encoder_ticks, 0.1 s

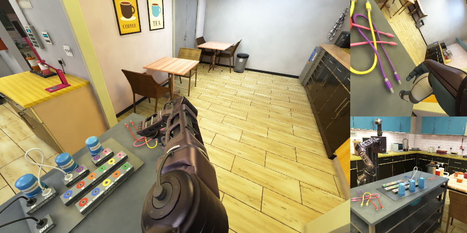R joints 53 82 -97 72 63 -73 109, 238 -620 71, -28 10 -95, -34 -94 1, 15, tips 12 20 104, 13 59 105, 5 36 62, -8 34 56, -18 33 50. Torso joints 811. Base. Head -78 37. Camera 68 -89 686, 16 -78 -60, -98 -20 0
2656,2980,948,2863,2767,1213,3292,15,12,20,104,13,59,105,5,36,62,-8,34,56,-18,33,50,811,0,0,2048,1158,2470

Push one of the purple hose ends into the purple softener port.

2683,2950,901,2796,2839,1218,3341,15,12,21,104,13,58,105,6,36,62,-8,34,55,-18,33,49,812,0,0,2048,1158,2470
